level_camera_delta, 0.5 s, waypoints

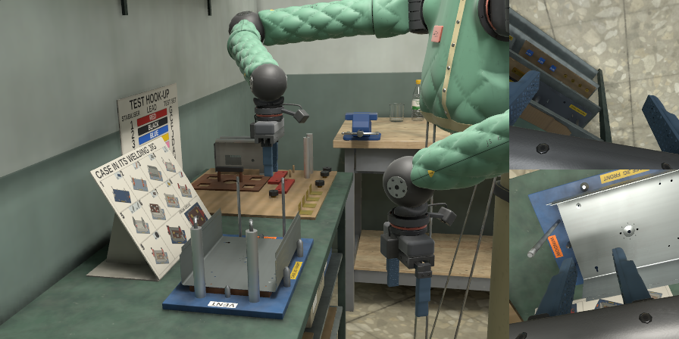R 26 344 1369, 0 100 -1, -27 -1 -96, 39. L 253 481 961, 0 100 0, 18 0 -98, 110. Base. Camera 583, -1 24 97, 100 4 0

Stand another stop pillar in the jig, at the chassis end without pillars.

R537502699500501500500 L500500500500500500500 B500500500
